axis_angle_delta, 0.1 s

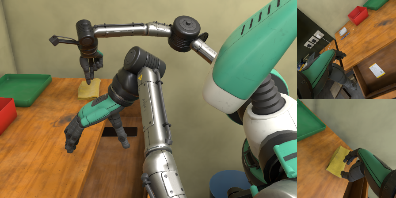R 684 -370 246, -1 1 -100, 15 -99 -1, 30, tips 15 24 125, 24 69 125, 6 69 125, -10 40 66, -22 40 59. L 548 84 286, 0 0 -100, -100 0 0, 96, tips 15 12 123, 21 -106 124, 4 -106 125, -13 -107 122, -28 -104 102. Camera 405 631 684, 5 -89 -46, -100 -6 0

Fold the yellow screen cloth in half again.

right position: 0.4 0.3 -1.4; rotation: 0.32 0.03 -0.95 3.2; gripper: 3.0; thumb: 0.0 0.0 0.0; index: 0.0 0.0 0.0; middle: 0.0 0.1 0.0; ring: 0.0 0.0 -0.1; little: 0.0 0.0 0.0
left position: 0.0 0.0 0.0
